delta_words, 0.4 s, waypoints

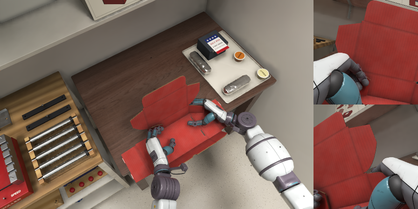R 105 984 446, -90 42 -15, -32 -38 87, 46, tips 31 28 152, 30 96 155, 6 93 154. L -6 957 339, 36 64 68, 74 25 -62, 48, tips 21 -24 153, 30 -92 155, 6 -91 155. Base. Camera 1754, -4 89 46, 100 5 0

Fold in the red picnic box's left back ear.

R left 1 down 5 near 2 tipaway 1 open 5t490494501i500497500m500499500 L left 15 up 3 near 31 tipaway 1 cw 13 tipright 4 open 2t500500500i500501500m500497500 B500500500
